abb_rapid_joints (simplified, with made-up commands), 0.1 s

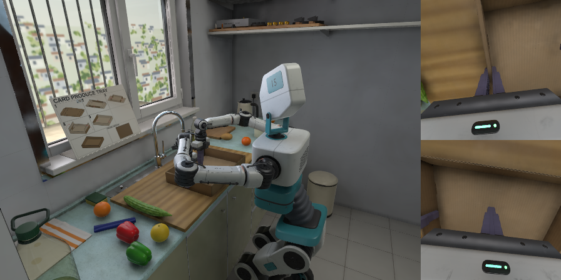R joints 102 8 -92 72 -77 89 -116, 505 15 63, 1 7 -100, -1 -100 -7, 0. L joints 102 45 -93 101 100 -94 56, 460 204 51, 0 0 -100, -1 -100 0, 9. Torso joints 212. Base. Camera -258 1123 761, 49 -79 -37, -86 -52 -3
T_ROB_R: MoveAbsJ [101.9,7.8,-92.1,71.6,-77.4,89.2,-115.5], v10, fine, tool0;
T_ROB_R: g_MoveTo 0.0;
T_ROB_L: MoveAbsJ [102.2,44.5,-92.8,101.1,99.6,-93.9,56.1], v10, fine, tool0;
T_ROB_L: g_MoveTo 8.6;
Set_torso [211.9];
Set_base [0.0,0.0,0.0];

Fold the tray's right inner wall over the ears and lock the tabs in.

T_ROB_R: MoveAbsJ [101.7,4.1,-89.1,65.6,-76.8,86.3,-117.2], v300, fine, tool0;
T_ROB_L: MoveAbsJ [101.6,44.6,-93.1,100.8,99.1,-93.4,55.6], v30, fine, tool0;
T_ROB_L: g_MoveTo 0.1;
Set_base [0.0,-0.2,0.0];
